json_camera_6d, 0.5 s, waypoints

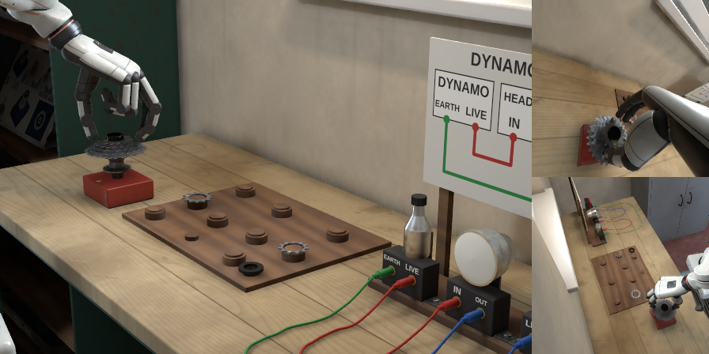R -287 -89 1701, 0 95 31, 100 -2 7, 71, tips 21 21 177, 34 113 178, 9 113 178, -14 58 91, -30 55 82. Camera 581, -1 -95 -31
{"arm": {"position": [-0.287, -0.089, 1.701], "rotation": [-0.075, -0.309, 0.948, 0.997, -0.022, 0.071], "gripper": 0.071, "thumb": [0.021, 0.021, 0.177], "index": [0.034, 0.113, 0.178], "middle": [0.009, 0.113, 0.178], "ring": [-0.014, 0.058, 0.091], "little": [-0.030, 0.055, 0.082]}}

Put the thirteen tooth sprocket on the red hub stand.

{"arm": {"position": [-0.287, -0.099, 1.698], "rotation": [-0.074, -0.310, 0.948, 0.997, -0.027, 0.069], "gripper": 0.075, "thumb": [0.021, 0.018, 0.177], "index": [0.034, 0.114, 0.178], "middle": [0.009, 0.114, 0.178], "ring": [-0.014, 0.057, 0.093], "little": [-0.030, 0.055, 0.085]}}
